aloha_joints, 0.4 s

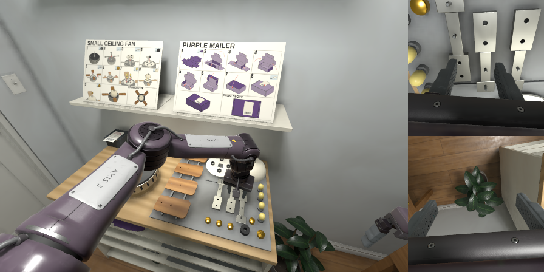R joints 146 61 -145 110 -79 21 129, 434 -360 1055, 0 0 -100, 0 100 0, 110. L joints 92 7 -111 65 -68 4 145, 588 29 900, 13 -1 -99, 8 100 0, 51. Torso joints 760. Base. Head 19 34. Camera 141 26 1490, 78 27 -56, 32 -95 0
[1.605, 0.126, -1.929, 1.128, -1.183, 0.068, 2.526, 0.47, 2.544, 1.071, -2.527, 1.925, -1.381, 0.361, 2.248, 1.00, 0.760, 0.000, 0.000, 0.000, 0.325, 0.596]

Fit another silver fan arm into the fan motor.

[1.552, -0.028, -1.922, 0.910, -1.185, 0.050, 2.610, 0.47, 2.543, 1.069, -2.525, 1.927, -1.380, 0.362, 2.253, 1.00, 0.760, 0.000, 0.000, 0.000, 0.325, 0.597]
